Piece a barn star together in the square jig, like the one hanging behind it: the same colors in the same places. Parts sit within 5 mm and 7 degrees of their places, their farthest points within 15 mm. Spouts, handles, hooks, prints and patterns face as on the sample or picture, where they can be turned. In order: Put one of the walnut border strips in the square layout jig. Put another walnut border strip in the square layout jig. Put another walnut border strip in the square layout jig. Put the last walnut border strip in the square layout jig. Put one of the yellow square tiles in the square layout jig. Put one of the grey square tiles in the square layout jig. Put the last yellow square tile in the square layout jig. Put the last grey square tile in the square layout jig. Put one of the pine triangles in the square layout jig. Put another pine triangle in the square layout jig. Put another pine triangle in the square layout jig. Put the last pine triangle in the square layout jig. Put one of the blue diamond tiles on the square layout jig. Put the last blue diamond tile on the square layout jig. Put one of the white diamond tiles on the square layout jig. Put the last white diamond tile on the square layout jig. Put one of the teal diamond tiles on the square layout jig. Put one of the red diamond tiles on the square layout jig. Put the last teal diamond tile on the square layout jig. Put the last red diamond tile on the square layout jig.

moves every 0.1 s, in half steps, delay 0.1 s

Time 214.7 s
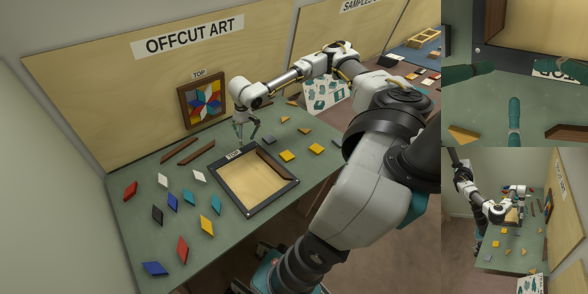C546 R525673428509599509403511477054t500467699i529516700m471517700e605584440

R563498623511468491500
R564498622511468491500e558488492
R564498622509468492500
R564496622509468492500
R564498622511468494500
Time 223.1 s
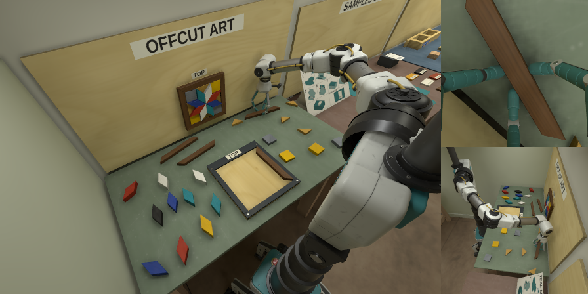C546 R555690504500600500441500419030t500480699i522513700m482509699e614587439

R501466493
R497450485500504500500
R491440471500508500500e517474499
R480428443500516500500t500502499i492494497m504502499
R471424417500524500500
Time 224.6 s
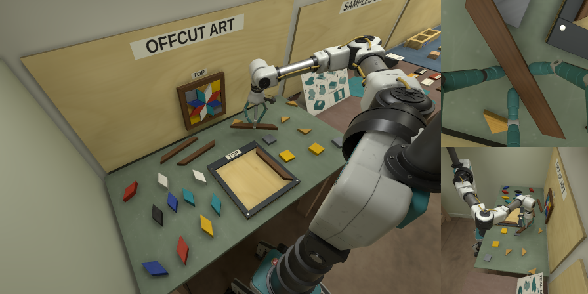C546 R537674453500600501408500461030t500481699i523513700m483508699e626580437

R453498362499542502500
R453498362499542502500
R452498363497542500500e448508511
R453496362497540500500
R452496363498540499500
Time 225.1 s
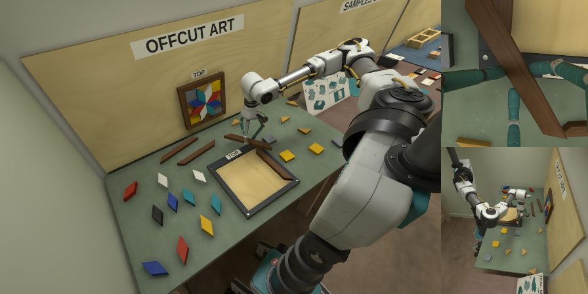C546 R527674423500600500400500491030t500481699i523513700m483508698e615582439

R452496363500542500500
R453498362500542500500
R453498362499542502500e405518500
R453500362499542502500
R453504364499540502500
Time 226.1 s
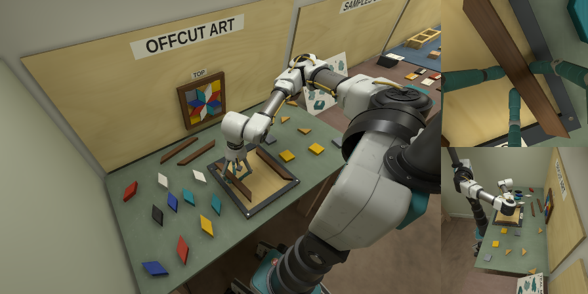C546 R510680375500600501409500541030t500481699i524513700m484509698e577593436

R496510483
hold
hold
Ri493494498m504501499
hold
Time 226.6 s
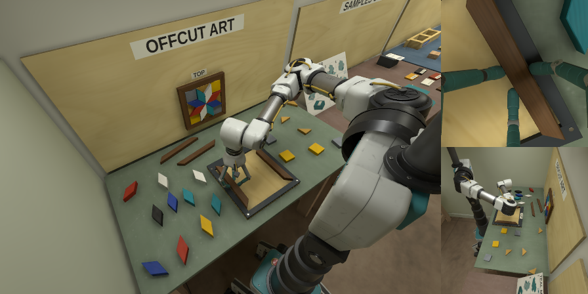C546 R509682372500600500410500544030t500481699i523513700m483508699e574597434

R501500498500498500500
R504506498500494500500
R506512500502492501500
R504514498e504498501
R501512498e504500501
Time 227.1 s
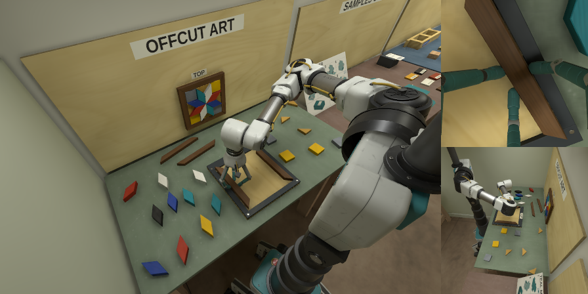C546 R510684372500600500409500542029t500481699i523513700m483508698e575597435

R498510496
R498508496t500501500i496498499m502501500
R498502496t500501500i500500501m500500501
Rt500499500i501500500m499501500
Rt500498500i501500500m499501500
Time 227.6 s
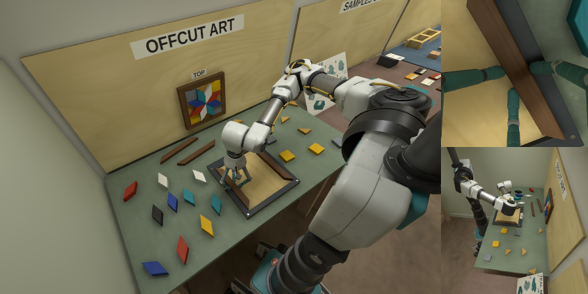C546 R510686372499600500409499541031t500481699i524514701m483508699e574598434

Rt500497500i502501499m498502499
Rt500497500m497502500
Rt500493500i503502499m494504500
Ri500501500m495504501
Ri498500500
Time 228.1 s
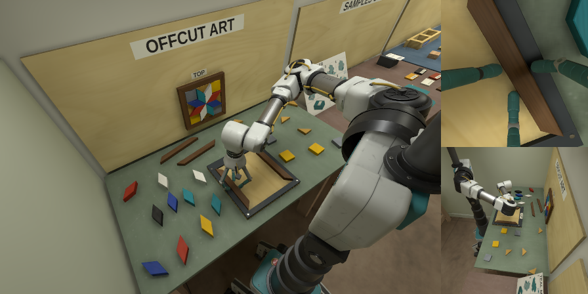C546 R509686372499600500409499541043t500473699i527515699m477512699e574598434

R500490497i498499500
R500476497m499501500
R496462505500502500500t500498500i501500500m498502500
R484456518500504500500
R465456541500510500500
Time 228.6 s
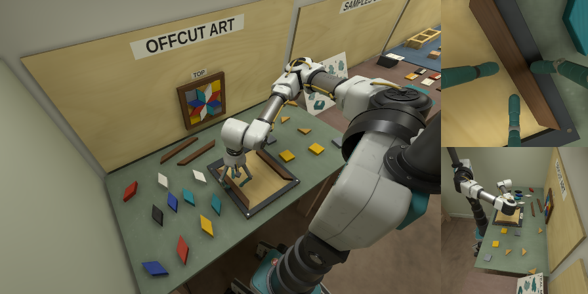C546 R509682372499600500409499541045t500471699i526515700m475515699e574596435

R438460571501516498500
R419468594501522498500e496470505
R407480607498526499500e484472500
R405488613500526500500
R403494615500526500500
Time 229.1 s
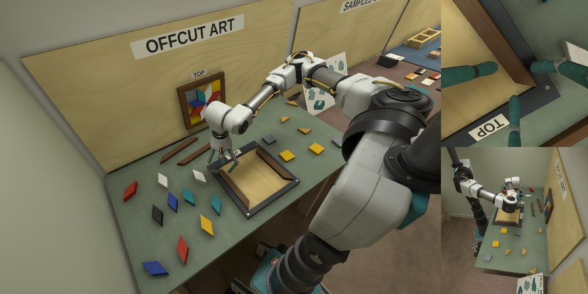C546 R494676391500600500416500554047t500470699i526515700m474515699e572589435

R403496615502526501500
R403498615502528501500
R405506613502528501500e446504480
R406520612502526501500e440508475
R418530598502522501500e437512472
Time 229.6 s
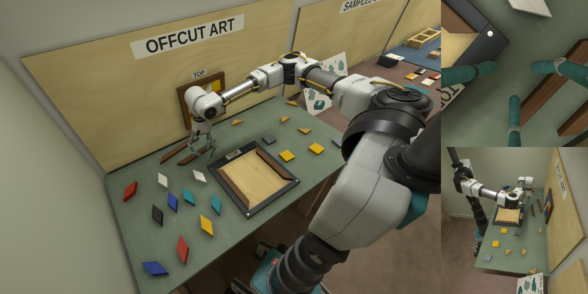C546 R476676412501600500426501568047t500470699i526515700m474515699e565589433

R437532575502518501500
R459524547502512501500
R480514523
hold
hold
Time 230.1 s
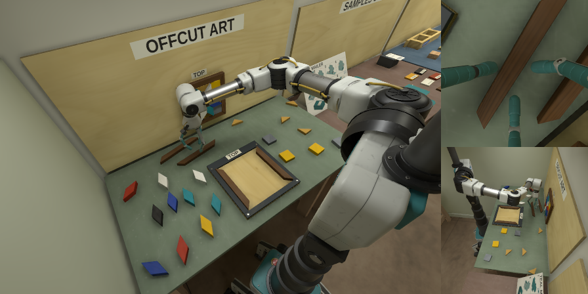C546 R465682424501600499433501575047t500470699i526515700m474515699e555592428

hold
hold
R503510497
R503524497
R503536497
R500538497t500502500i497499500m502499500
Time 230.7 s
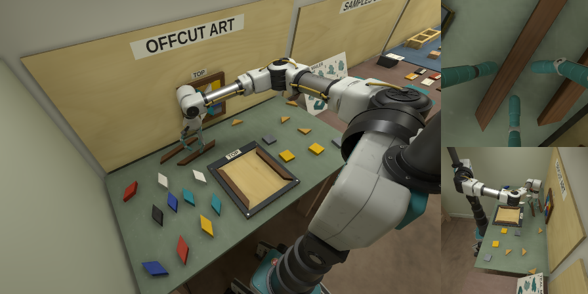C546 R465685425500600500433500575047t500470699i526515700m474515699e555593428

R500532497t500508500i495498500m507496500
R500524497t500510500m508495500
Rt500504500i496497500m504497500
R500506497t500498500i496497500m499499500
Rt500498500i496496500
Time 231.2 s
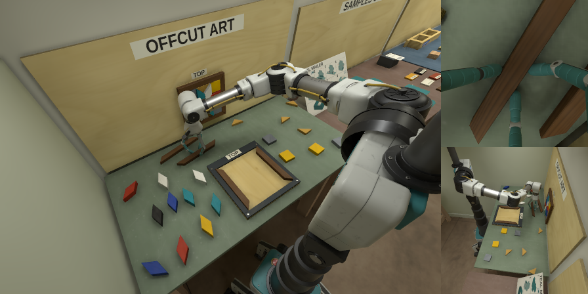C546 R465690425500600500433500575035t500475700i520513700m480513700e555596427

Rt500506499i498497499m505496499
Rt500508498i496497498m508495498
Rm507496498
Ri496496498m503496498
R500494497t500506499m501495499
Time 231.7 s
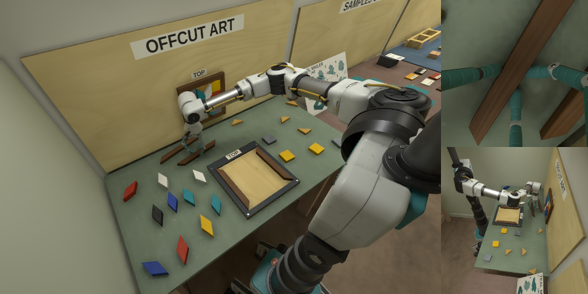C546 R465690425500600500433500575030t500476699i517512699m484512699e555596427

R500480497i498495499
R503464497
R512448495500502500500
R529440488i500496500m501496500e534468522
R560430480500504500500e558462534
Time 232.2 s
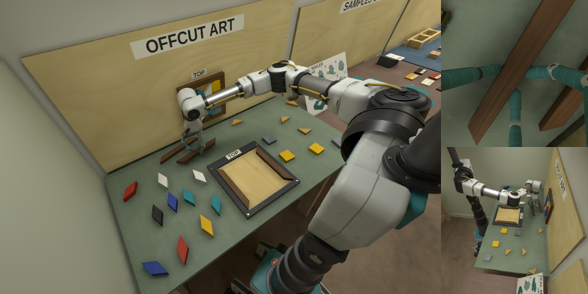C546 R466685424500600500434500575030t500475700i516512698m484511699e556595428

R586426471500506500500e581460541
R614442466500510500500e605470544
R630464459500512500500
R639484456498512499500i500495499m500495499
R641498456498512499500
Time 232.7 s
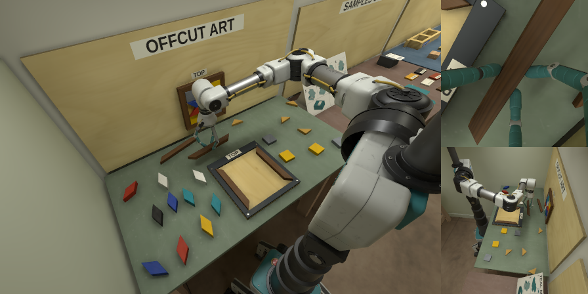C546 R488674418499600500439499579030t500475700i517512699m484511699e578588437

R639512456500510497500
R632526458500510497500e610508511
R605532464500508497500
R576528473498506499500
R540516484
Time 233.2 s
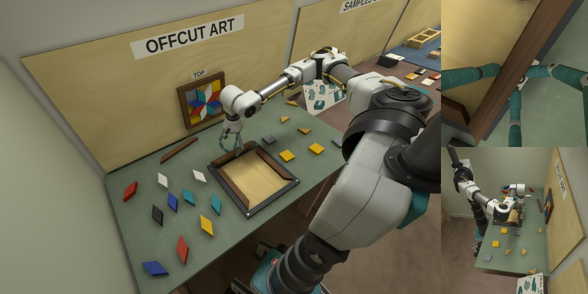C546 R511678412500600501444499583030t500475700i517511699m483511699e595589439

R518508492
hold
hold
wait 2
R498504499500500497500
R497510500498498496500
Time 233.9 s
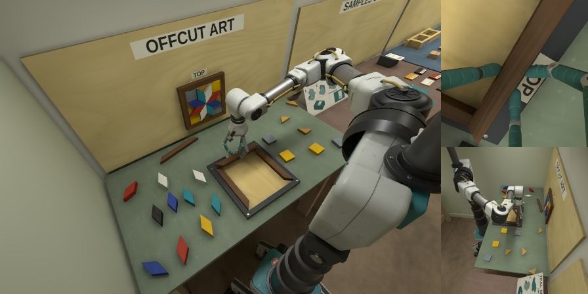C546 R515680411500600500444500583030t500475700i517511699m483511699e600590439

R497514500
R498512499
R500512497
R501512496
R501512496
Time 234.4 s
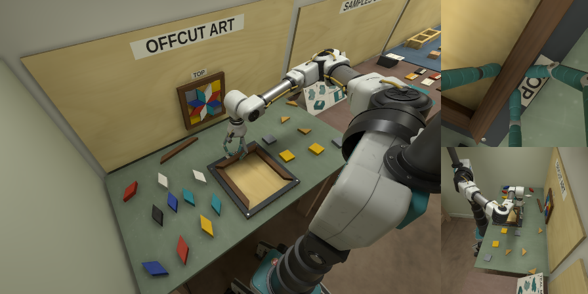C546 R514683411502600499444502582030t500475700i517511699m483511699e598591439

R501510496
R500508497
R501508498t500506499i500497500m499497500
R498502499t500502500i500499500m500499500
Rt500499500i501500500m499500500
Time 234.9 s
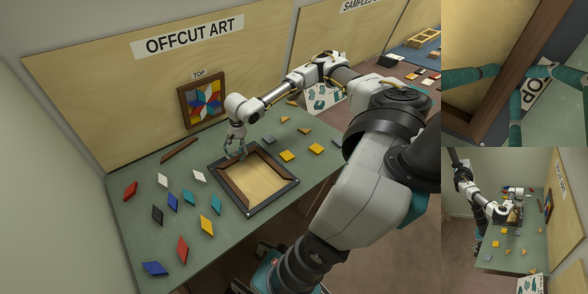C546 R514686411502600499443502582031t500475700i517511699m483511699e598593439

Rt500499500i501501500m499501500
R500496497t500498500i502501500m498501500
Rt500498500i503501500m497501500
Rt500496500i504502500m496502500
Rt500499499i504502500m495502500
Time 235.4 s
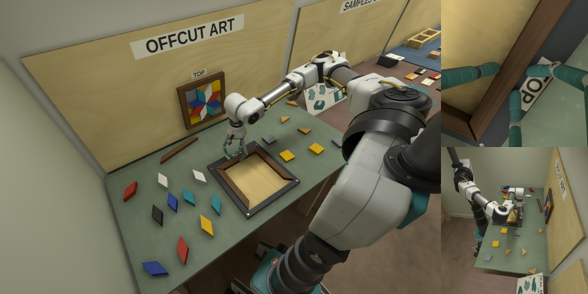C546 R514685411502600499443502582036t500472700i519512699m481512699e598593439

Ri504501500m496502500
R500488497m497501500
R500474497
R490462499t500499500i502501500m498501500
R470460504
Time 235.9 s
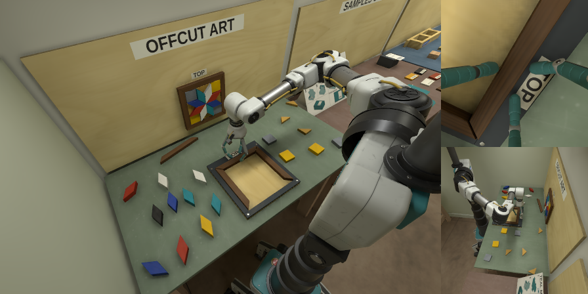C546 R514684411502600499443502582044t500471699i524514699m476515699e598592439

R438464510502500501500e452482501
R403470517503498503500m499500500
R378478521506496502500
R364486525506492502500
R360492527506490502500
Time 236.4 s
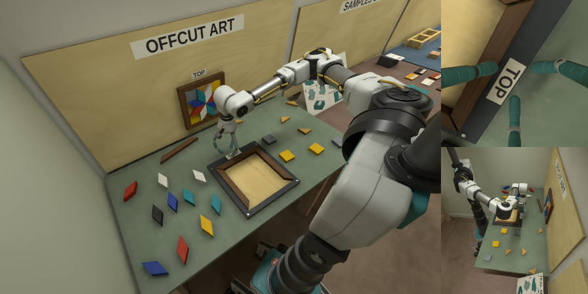C546 R501678414501600500443500582047t500470699i526515699m474515699e587589439

R359496529506490505500e386502470
R360496530506488505500e385498464
R362496531506488505500
R361496535506488505500
R361498538506488505500
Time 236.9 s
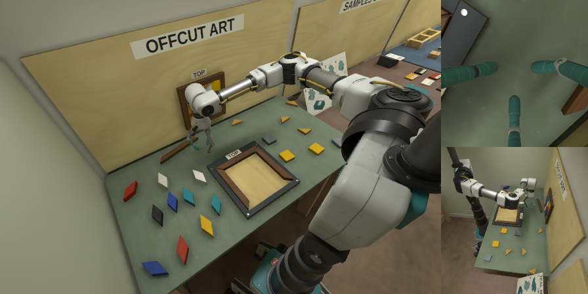C546 R473677420499600503437497578047t500470699i526515699m474515699e563589432

R364504544508488507500
R367516546509490505500
R387522545507490504500e387518410
R415524534e409514419
R449518522505496504500
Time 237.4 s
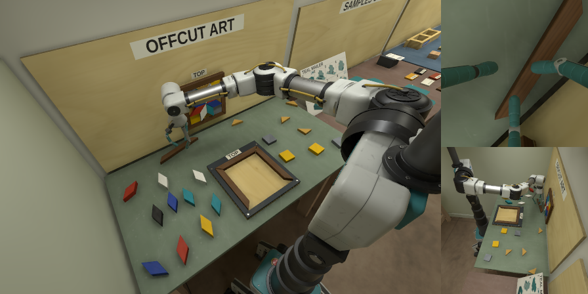C546 R443680430496600507431493572047t500470699i526515699m474515699e535592413

R477510512
hold
hold
hold
R501498496
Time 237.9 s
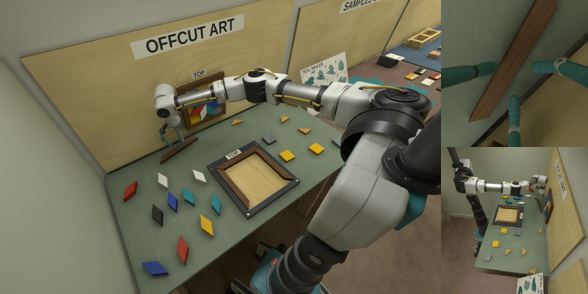C546 R439682432495600508430491571047t500470699i526515699m474515699e532593411

hold
hold
R501498496
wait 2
R501510496
R501524496
R501536496500498500500
R501538496t500502500i499499500m502499500
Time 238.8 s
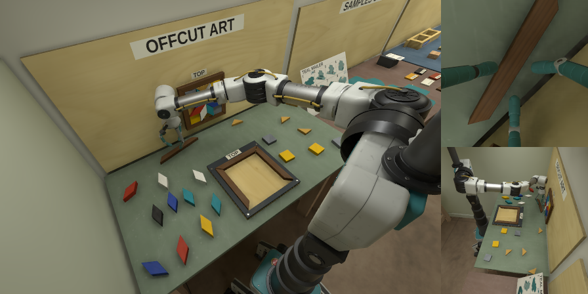C546 R439685432495600508430491571047t500470699i526515699m474515699e532595410

R501532498t500508500i494496500m507496500
R503524497t500501500i499499500m502499500
Rt500504499i494497499m506496499
Rt500504499i495497499m505497499
Ri494497499m505496499
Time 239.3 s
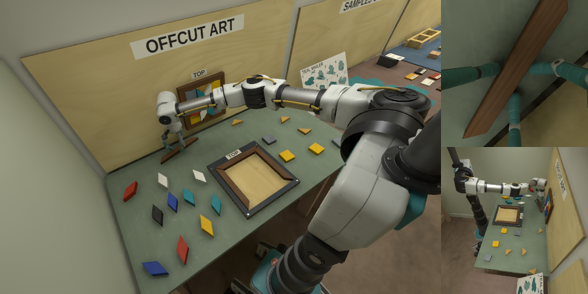C546 R439690432495600508429491570037t500474699i521513699m479512699e531598408

Rt500505499i496497499m504497499
hold
hold
hold
R501494498
R501482498
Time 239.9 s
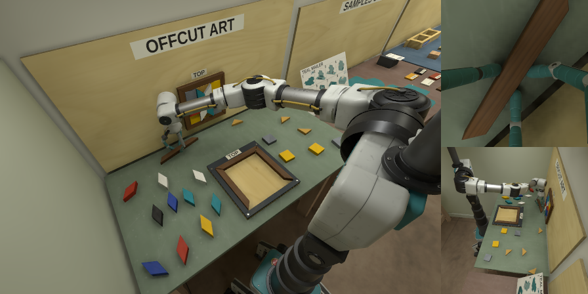C546 R439690432495600508429491570032t500475699i518512698m482512699e531598408

R503466497
R512452492500502500500
R526442485500504500500
R551432475500510500500e554462560
R571426464500514500500e576456571
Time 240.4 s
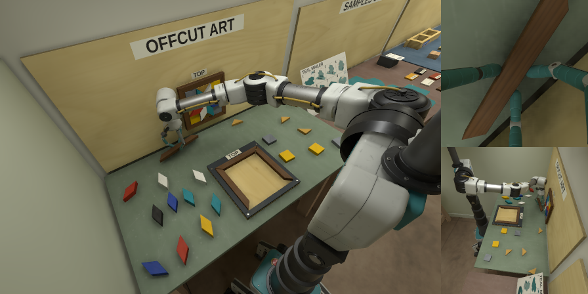C546 R440685432495600508430491571032t500475699i518512698m482512699e534595412

R594440452500516500500e590464576
R609462444498518499500e599478570
R619482442498520499500e598494561
R621490440498522499500e597498553
R622494439498522499500e595500546
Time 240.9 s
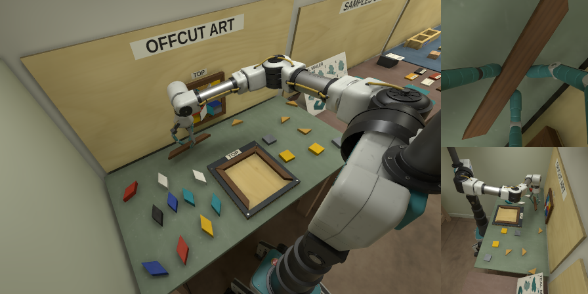C546 R458675423495599509438490578032t500475699i518512698m482512699e552588427

R622498436498522499500e589504538
R622498436498522499500e586504532
R622498439498522499500e587506528
R622498439498522499500e587502525
R622498439498522499500
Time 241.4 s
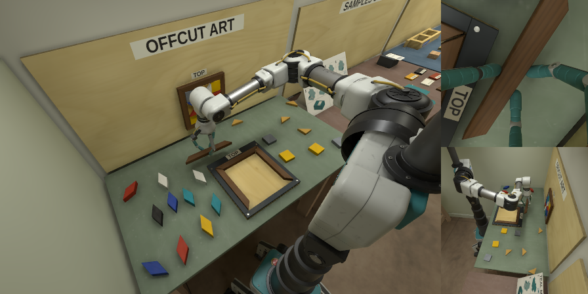C546 R482674412496599510451490587032t500475699i518512698m482512699e571589435

R622498439500522497500
R616500442500520497500
R596498451498516499500
R568496464498512499500
R538496477
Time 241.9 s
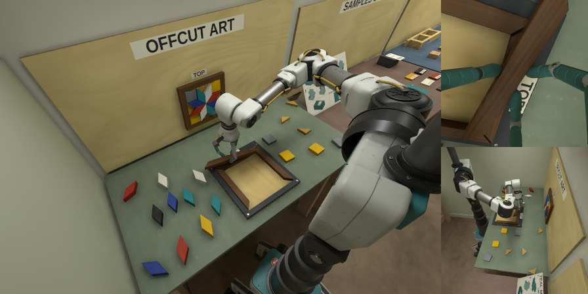C546 R508675400498600509465490593032t500475699i518512698m482512699e588591438

hold
hold
hold
hold
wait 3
R498496499
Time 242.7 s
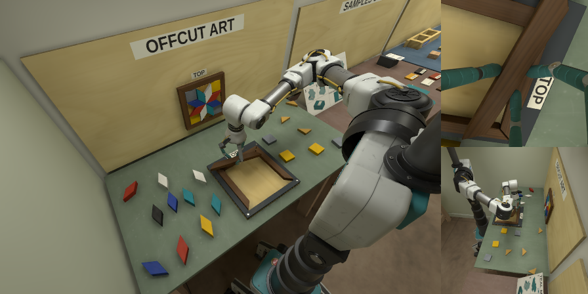C546 R511674398499600509467491594032t500475699i518512698m482512699e590591439

hold
hold
hold
hold
B493498504
B482494512
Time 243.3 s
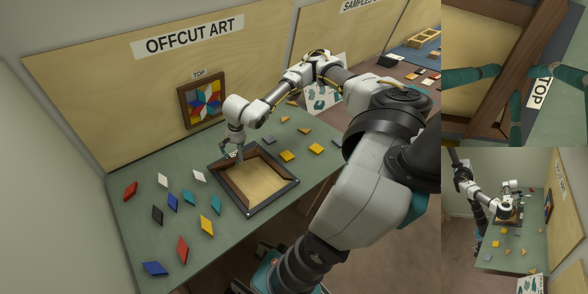C546 R511674399499600509467491594032t500475699i518512698m482512699e589591439

B468489521
B457485528
B448482534
B442479538
B439478540
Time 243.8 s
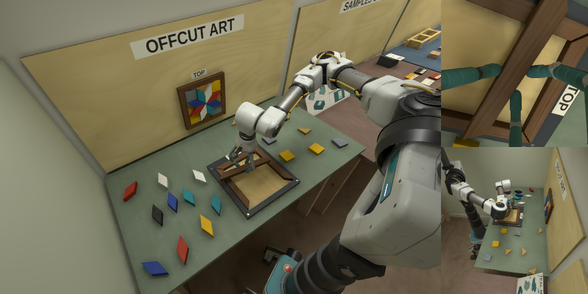C546 R522674385498600509458491590032t500475699i518512698m482512699e596591433

R501498498 B440478540
B444480538
B450483533
B459487527
B471490519
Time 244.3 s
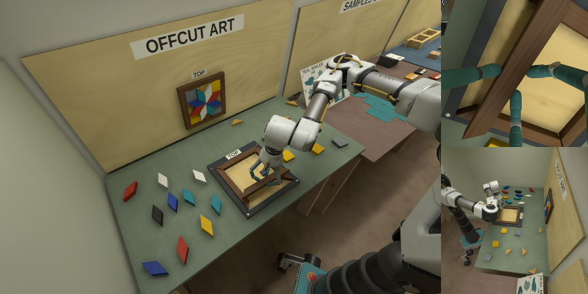C546 R542674367496600508446491584032t500475699i518512698m482512699e609591424

B484495511
hold
hold
hold
hold
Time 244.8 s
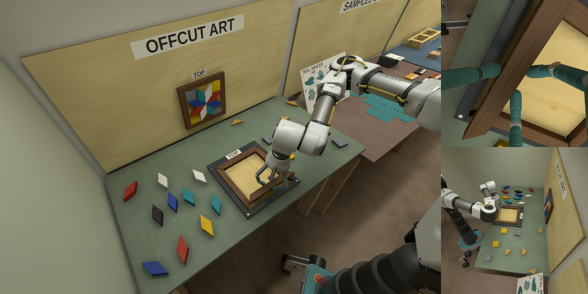C546 R544675364497600508444491582032t500475699i518512698m482512699e610591423

hold
hold
hold
hold
hold
R503508497
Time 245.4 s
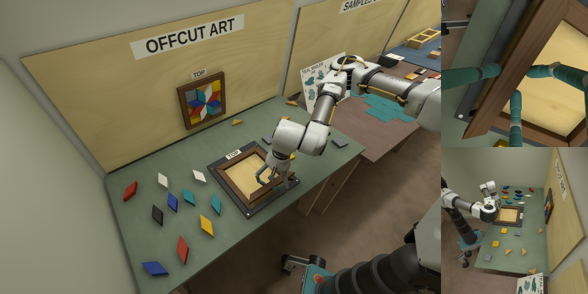C546 R545674364496600508444491582032t500475699i518512698m482512699e611591423

R504520498
R506530500
R506532500502500501500
R504522498
R503512497
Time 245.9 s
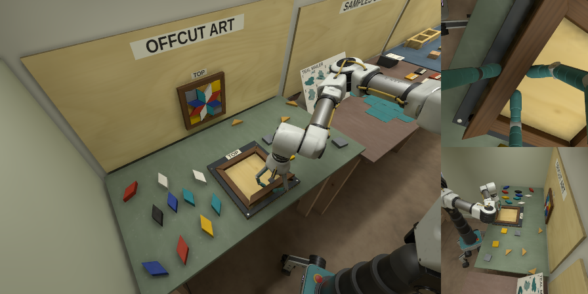C546 R545679365496600509444491582032t500475699i518512698m482512699e611594423

hold
hold
hold
R501504496497500497500
R501510496495500496500
R500514497
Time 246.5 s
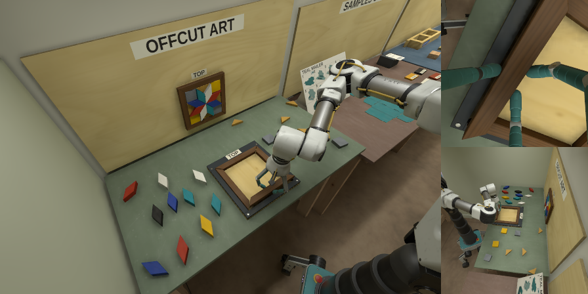C546 R545680365496600509444491582032t500475699i518512698m482512699e611594422

R500514497
R498512499
R499512502
R499512502
R501512498
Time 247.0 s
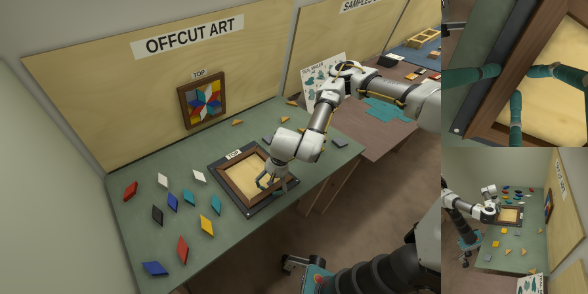C546 R545684365498600507444493583032t500475699i518512698m482512699e611596422

R501506496500502500500t500503500i500498500m500498500
R501498496t500499500i504500501m496500500
Rt500496501i507502502m493502501
Ri507502501m493502501
hold
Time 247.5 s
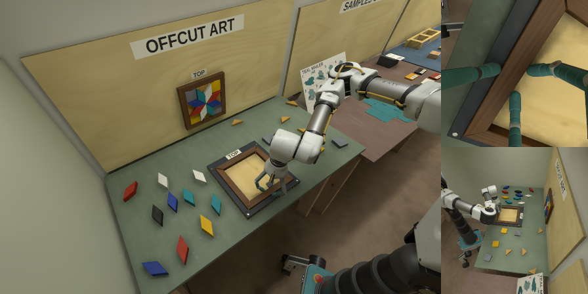C546 R545685365498600507445493583040t500473700i523513700m477513699e611596422

Rt500499500i501501500
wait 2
R500482497
R503468500t500498500i502501500m498501500
R514462515500498500500t500492500i507504500m493504500
R531466535500496500500t500487500i511506500m489507500e554472523
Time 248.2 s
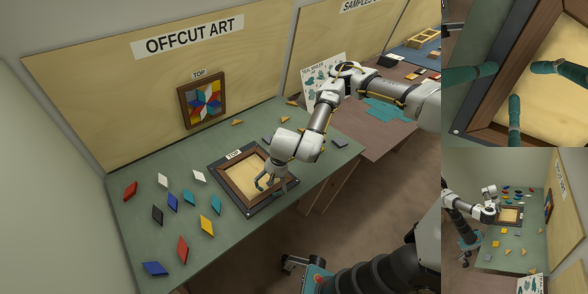C546 R545683365498600507445493583046t500470700i525515700m475514700e611596422

R556474564498492499500t500489500i510506500m490506500e593466533
R576478587497488500500
R591486600496486499500
R598490606496484499500
R602494605497484497500
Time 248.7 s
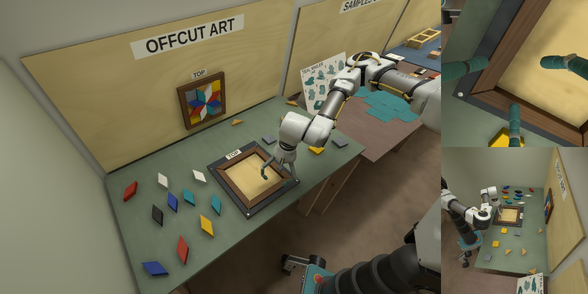C546 R557678380497600505439495579072t500457700i537522700m463521700e636589429

R605496602497484497500
R609498597497484497500
R610498596497486497500
R613498593497486497500
R614496591497486497500
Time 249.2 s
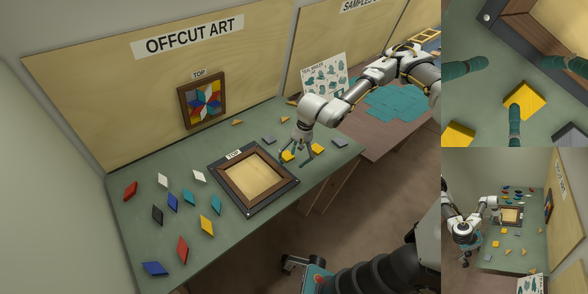C546 R579678401498600502431498572073t500457700i537522700m463521700e667583427

R617496588497484497500
R620498585500484497500
R621508581500484497500
R616516577501486498500
R595522561500488500500e578486456
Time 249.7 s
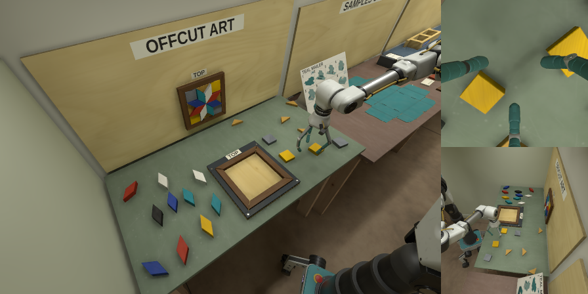C546 R600678417500600500424500565073t500457700i537522700m463521700e688577420

R570520542
R537514521
R518506507501498498500
hold
hold
